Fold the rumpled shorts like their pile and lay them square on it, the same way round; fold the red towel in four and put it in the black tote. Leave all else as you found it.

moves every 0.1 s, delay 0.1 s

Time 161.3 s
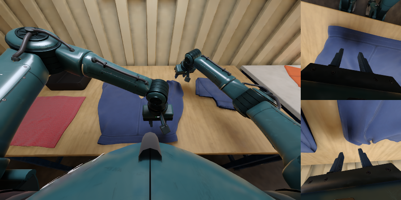C548 R550602403499587549402509482045e586563309 L511605312505600504400505501045e436524318 E500548

R500508506499492495500 L537511481497500502500
R501508506500492495500 L537511481497500502500
R502507505500492494500 L535511482498500502500
R501504503500495496500 L521507489499500501500
R500501501500498499500 L507502496
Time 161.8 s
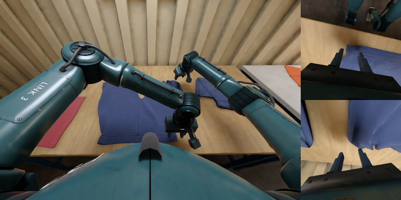C548 R551606406500588548407518467045e581562311 L530611302500600500400500500045e461532317 E500548

hold
hold
hold
hold
R500506501 L500505501
R501511503 L500510502
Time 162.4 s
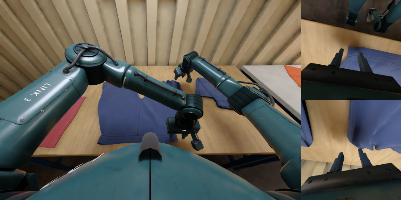C548 R551606406500588548407518467045e582562310 L530611302500600500400500500045e461532317 E500548

R501514503 L500512502e501505500
R501513503 L500511501e501503500
R501513503 L500511501e501504500
R501513503 L500512501e501507500
R501514503 L500512501e501507500
